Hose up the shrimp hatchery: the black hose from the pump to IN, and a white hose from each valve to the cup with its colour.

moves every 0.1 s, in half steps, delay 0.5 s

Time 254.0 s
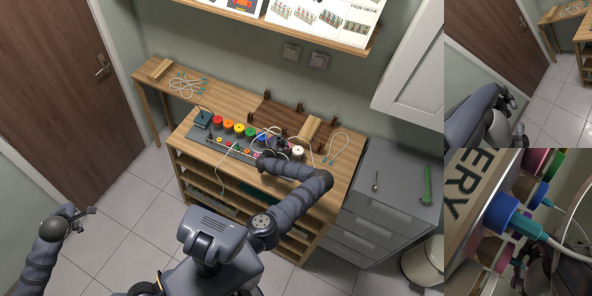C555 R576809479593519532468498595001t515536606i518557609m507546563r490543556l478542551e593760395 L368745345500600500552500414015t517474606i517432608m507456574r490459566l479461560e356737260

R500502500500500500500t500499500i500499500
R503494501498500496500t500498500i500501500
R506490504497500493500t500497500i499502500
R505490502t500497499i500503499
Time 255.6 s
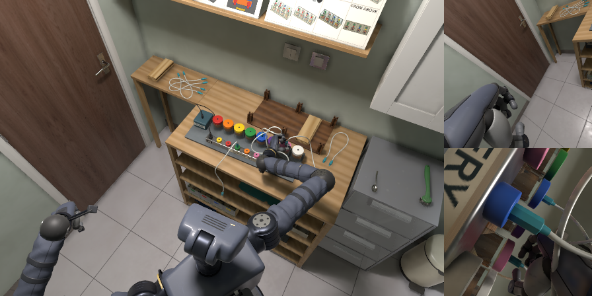C555 R577807479593518532468500595009t517529607i518565607m507543573r490540564l479539558e593759395 L369745346499600500552500414015t517474606i517432608m507456574r490459566l479461560e356737260

Rt501509495i502491494m500500499r500500499l500500498
R500506500t503520488i504483487m500500497r500500497
R502510499t504526483i505478483l501500497
R502518499m500500497r500500497
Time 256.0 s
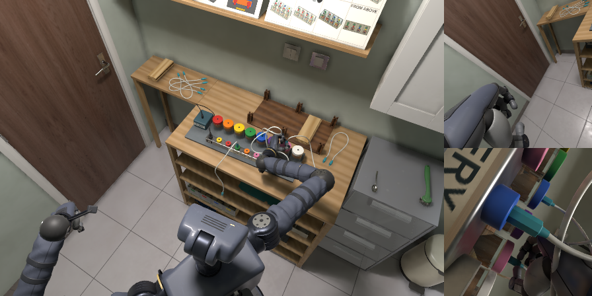C555 R576808480593518532467500594002t517533606i518558608m507543574r490540566l479539560e593760395 L369745346499600500552500414015t517474606i517432608m507456574r490459566l479461560e356737260

R503522501t504527482i506476482m500500497r500500497l501501498
R504524503t504525483m500500497r500500497l501500498
R505526502i506475481m500500497r500500497l500500498
R506526499
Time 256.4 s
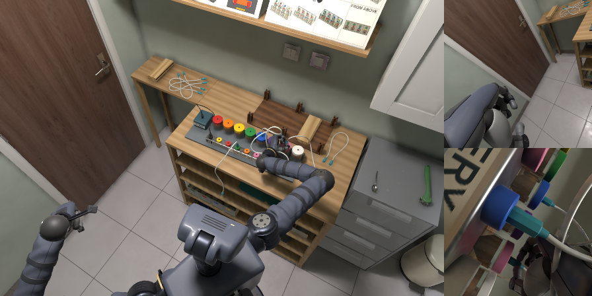C555 R576808480593518532467500594001t517534606i519558608m507543571r490540563l479539558e593760395 L368745346499600500552500414015t517474606i517432608m507456574r490459566l479461560e356737260

R505520497i506475480m500500497r500501497l500500498
R505520496
R503522496m500501497l500501498
R502522499
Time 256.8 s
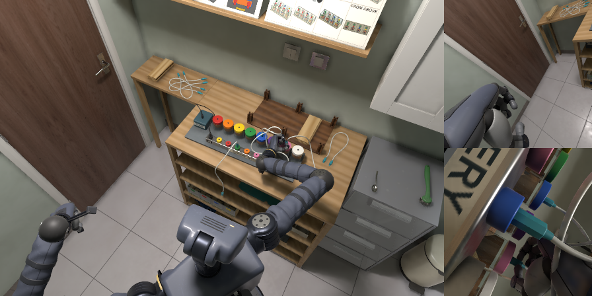C555 R577809479593518532467499594000t516536605i518558608m507543568r490540560l479540555e592760396 L368745345500600500552500414015t517474606i517432608m507456574r490459566l479461560e356737260

R503522501r499501499l500501499
R505524502
hold
R506524499m500501499r500502499l500501499
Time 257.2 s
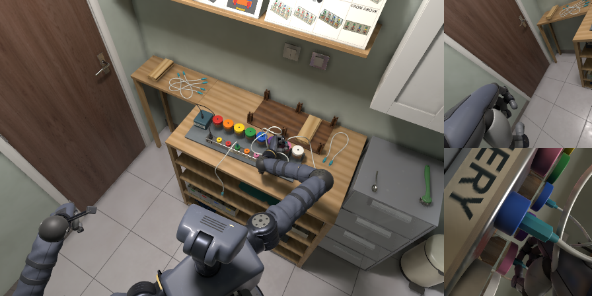C555 R576810479593518532467499594000t515537605i518558608m507543565r490541558l479540553e592760396 L368745345500600500552500414015t517474606i517432608m507456574r490459566l479461560e356737260

hold
hold
hold
R503512501497500499500t504515490i504483489
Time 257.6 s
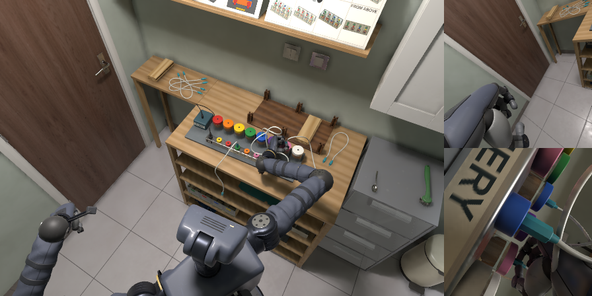C555 R576810479593517532467498594000t515537605i518558608m507544563r490542557l478541552e592760396 L368745345500600500552500414015t517474606i517432608m507456574r490459566l479461560e356737260

R498504501500500500500t501503499i501496499
R498502501t500499500i500501500
R497502499t500498500i500503500
R486498489t500496500i500504500
R471492476t500494500i499506499m500499502r500499501l500499501
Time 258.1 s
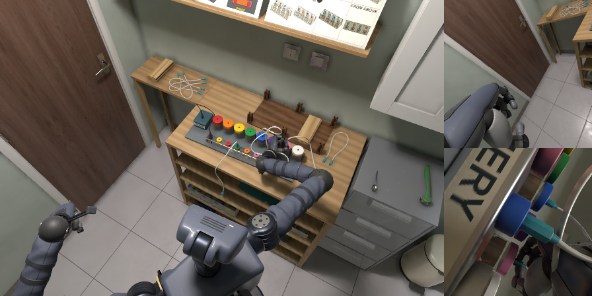C555 R576810479593518533467498594000t515536606i518558609m507545562r490543556l478542551e592760396 L368745345500600500552500414015t517474606i517432608m507456574r490459566l479461560e356737260

R454486458498498501500t501492501i499509499m500499506r500499502
R441480444498496501500t502494501i499509498r500498506l501498505
R429476429497494504500t502495501m500500506r500499504l501499503
R422474417494494507500t502497500i500499500m499500506r500499507l501499505
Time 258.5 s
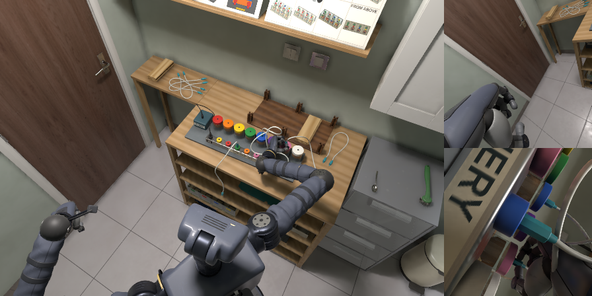C555 R575809478593518532467498595006t515533606i518563609m507545562r490543556l478542551e593760395 L369745346499600500552500414015t517474606i517432608m507456574r490459566l479461560e356737260

R419472412493492512500r500499505l500499504
R416464415490490520500m500500503r500499503l500499504e493490510
R420450433483492534500r500500501
R428438454477492546500t500505499i501496498m500500499r500500499l501500500
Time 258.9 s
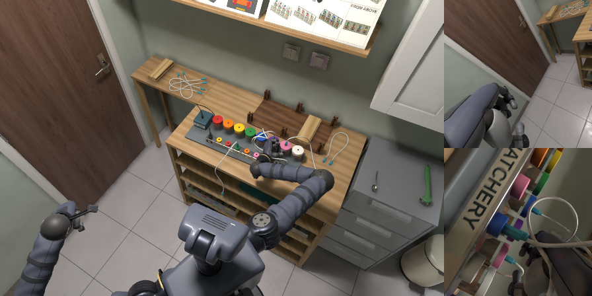C555 R562805465591521536463499593017t517525607i517571607m507544570r490541561l478540555e593760395 L369745346499600500552500414015t517474606i517432608m507456574r490459566l479461560e356737260

R441436477472494553500t499502500i500499500m500500501r500500501l501500500
R450436492471494556500t499503499i500497499m500499500r500500501
R454436497470494558500t500499501i500502501m500500501
R452440491470494558500
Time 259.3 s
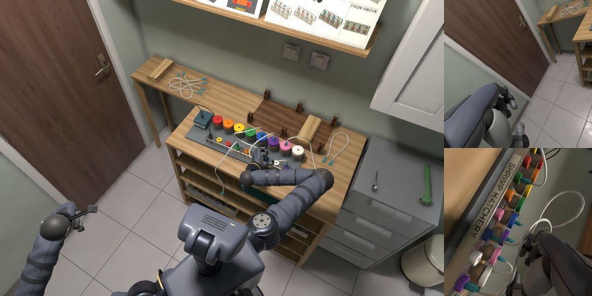C555 R547799451584537540457500590017t518524606i517569608m506544574r490540565l478539559e592758396 L368745346499600500552500414015t517474606i517432608m507456574r490459566l479461560e356737260

R445444481469494556500
R440450471468494555500
R434462458470494554500
R430478449471496551500
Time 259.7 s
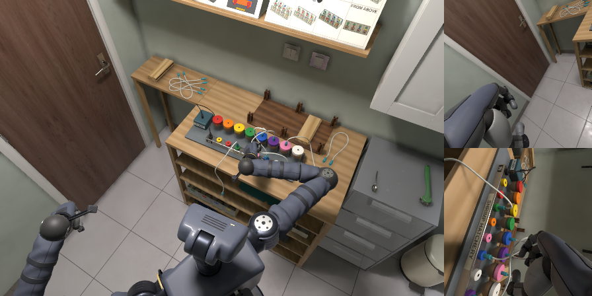C555 R533786447556577530452501588013t517527606i517567607m506543574r490540566l479539559e595753393 L369745346499600500552500414015t517474606i517432608m507456574r490459566l479461560e356737260

R435500446475498540500
R447522452480500529500
R462534465488502517500
R476530476495504509500
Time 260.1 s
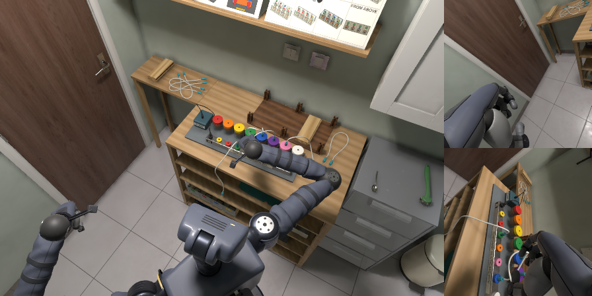C555 R520777441524596514448500585015t517526607i518568608m506544574r490540566l479539559e596751391 L369745346499600500552500414015t517474606i517432608m507456574r490459566l479461560e356737260

R487518486
hold
R500502500498500501500
hold
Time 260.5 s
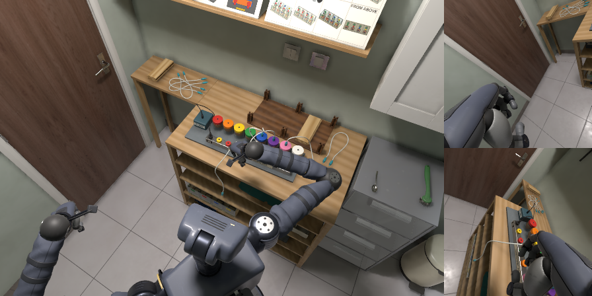C555 R507781430502600500448501586015t517526607i518568608m506544574r490540566l479539559e596751391 L369745346499600500552500414015t517474606i517432608m507456574r490459566l479461560e356737260

hold
hold
R500510500e502508499 L500510500e501508497
R500526500e502524499 L500526500e501524497
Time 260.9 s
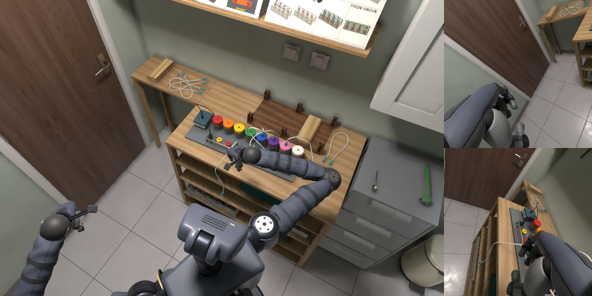C555 R506783429500600499449501586015t517526607i518568608m506544574r490540566l479539559e596752392 L369745346499600500552500414015t517474606i517432608m507456574r490459566l479461560e356737260

R500540500e501538497 L500542500e501540497
R500550500e501544497 L500552500e501548497
R500552500e501546497 L500552500e501550497
R501550497e502546499 L500548500e500548500
